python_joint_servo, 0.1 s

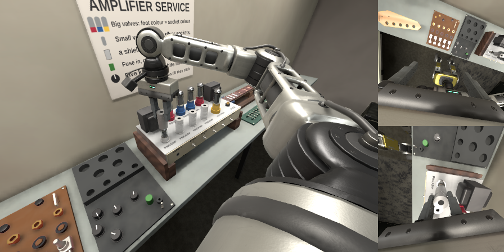R joints 95 62 -82 104 96 -102 -64, 427 -298 233, 0 0 -100, 96 30 0, 31. L joints 165 9 -144 56 162 -115 26, 373 155 578, 0 0 -100, 0 -100 0, 110. Torso joints 484. Base. Head -48 38. Camera 98 -64 496, 53 -59 -61, -74 -67 0
right.servo_j([1.664, 1.076, -1.433, 1.810, 1.672, -1.776, -1.123])
right.gripper.move(0.031)
left.servo_j([2.876, 0.160, -2.518, 0.976, 2.830, -2.014, 0.448])
left.gripper.move(0.110)
torso.move(0.484)
base.move(0.000, 0.000, 0.000)
head.move(-0.837, 0.661)

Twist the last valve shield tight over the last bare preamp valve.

right.servo_j([1.621, 1.086, -1.446, 1.824, 1.639, -1.730, -1.118])
right.gripper.move(0.027)
